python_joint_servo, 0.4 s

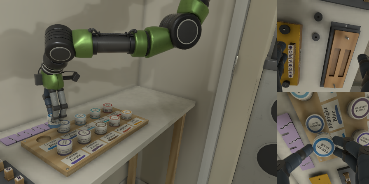R joints -52 20 67 -37 -73 -108, 460 158 90, -2 0 -100, -97 24 2, 33, tips 0 -25 144, 12 25 147, -12 24 146. L joints 47 42 34 -28 -111 -47, 409 640 118, -7 -8 -99, -100 -5 7, 126, tips 0 75 145, 12 -74 147, -12 -74 147. Torso joints 788. Base. Camera -63 523 378, 49 -81 -31, -84 -54 8
right.servo_j([-0.899, 0.350, 1.171, -0.645, -1.271, -1.882])
right.gripper.move(0.033)
right.move_thumb(0.000, -0.025, 0.144)
right.move_index(0.012, 0.025, 0.147)
right.move_middle(-0.012, 0.024, 0.146)
left.servo_j([0.817, 0.734, 0.594, -0.488, -1.931, -0.822])
left.gripper.move(0.126)
left.move_thumb(0.000, 0.075, 0.145)
left.move_index(0.012, -0.074, 0.147)
left.move_middle(-0.012, -0.074, 0.147)
torso.move(0.788)
base.move(0.000, 0.000, 0.000)

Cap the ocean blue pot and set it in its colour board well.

right.servo_j([-0.931, 0.458, 0.941, -0.666, -1.146, -1.831])
right.gripper.move(0.018)
right.move_thumb(0.000, -0.004, 0.137)
right.move_index(0.012, 0.007, 0.141)
right.move_middle(-0.012, 0.006, 0.140)
left.servo_j([0.816, 0.728, 0.606, -0.489, -1.937, -0.825])
